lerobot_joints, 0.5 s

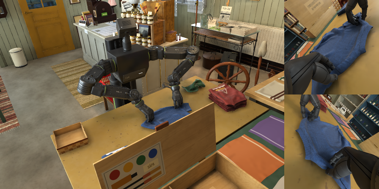R joints 100 46 -122 124 45 -44 67, 464 -99 14, 0 1 -100, 84 54 1, 9, tips 13 30 105, 17 51 106, 3 51 105, -11 44 102, -23 47 92. L joints 90 55 -111 128 41 -54 68, 454 130 13, 1 -1 -100, -92 40 -1, 11, tips 13 -29 105, 18 -55 106, 4 -51 105, -10 -44 102, -23 -47 92. Torso joints 625. Base. Camera 1439 -671 888, -75 41 -52, 52 85 -8
{"right_j1.pos": 100.3, "right_j2.pos": 46.2, "right_j3.pos": -121.5, "right_j4.pos": 123.5, "right_j5.pos": 44.9, "right_j6.pos": -43.9, "right_j7.pos": 66.9, "right_grip.pos": 11, "right_thumb_x.pos": 12.8, "right_thumb_y.pos": 29.8, "right_thumb_z.pos": 104.7, "right_index_x.pos": 17.4, "right_index_y.pos": 51.3, "right_index_z.pos": 105.8, "right_middle_x.pos": 3.2, "right_middle_y.pos": 50.5, "right_middle_z.pos": 105.1, "right_ring_x.pos": -10.6, "right_ring_y.pos": 43.7, "right_ring_z.pos": 102.4, "right_little_x.pos": -23.4, "right_little_y.pos": 47.0, "right_little_z.pos": 91.9, "left_j1.pos": 90.4, "left_j2.pos": 54.5, "left_j3.pos": -110.8, "left_j4.pos": 128.3, "left_j5.pos": 40.9, "left_j6.pos": -54.3, "left_j7.pos": 68.3, "left_grip.pos": 13, "left_thumb_x.pos": 13.1, "left_thumb_y.pos": -29.5, "left_thumb_z.pos": 104.7, "left_index_x.pos": 17.7, "left_index_y.pos": -54.6, "left_index_z.pos": 105.6, "left_middle_x.pos": 3.5, "left_middle_y.pos": -50.7, "left_middle_z.pos": 105.2, "left_ring_x.pos": -10.3, "left_ring_y.pos": -43.7, "left_ring_z.pos": 102.4, "left_little_x.pos": -23.0, "left_little_y.pos": -46.6, "left_little_z.pos": 91.8, "t1.pos": 625.2, "forward.pos": 0.0, "left.pos": 0.0, "turn_left.pos": 0.0}

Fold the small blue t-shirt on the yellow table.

{"right_j1.pos": 100.2, "right_j2.pos": 46.0, "right_j3.pos": -121.7, "right_j4.pos": 123.3, "right_j5.pos": 45.1, "right_j6.pos": -43.9, "right_j7.pos": 66.7, "right_grip.pos": 0, "right_thumb_x.pos": 13.0, "right_thumb_y.pos": 40.8, "right_thumb_z.pos": 104.3, "right_index_x.pos": 17.6, "right_index_y.pos": 45.6, "right_index_z.pos": 105.8, "right_middle_x.pos": 3.1, "right_middle_y.pos": 40.5, "right_middle_z.pos": 105.5, "right_ring_x.pos": -10.6, "right_ring_y.pos": 37.7, "right_ring_z.pos": 102.4, "right_little_x.pos": -23.5, "right_little_y.pos": 39.4, "right_little_z.pos": 91.9, "left_j1.pos": 90.2, "left_j2.pos": 54.3, "left_j3.pos": -111.1, "left_j4.pos": 128.0, "left_j5.pos": 41.2, "left_j6.pos": -54.3, "left_j7.pos": 68.2, "left_grip.pos": 0, "left_thumb_x.pos": 12.1, "left_thumb_y.pos": -39.9, "left_thumb_z.pos": 105.2, "left_index_x.pos": 17.8, "left_index_y.pos": -44.3, "left_index_z.pos": 105.9, "left_middle_x.pos": 3.5, "left_middle_y.pos": -42.0, "left_middle_z.pos": 105.5, "left_ring_x.pos": -10.3, "left_ring_y.pos": -38.7, "left_ring_z.pos": 102.4, "left_little_x.pos": -23.1, "left_little_y.pos": -40.1, "left_little_z.pos": 91.8, "t1.pos": 624.6, "forward.pos": 0.0, "left.pos": 0.0, "turn_left.pos": 0.0}
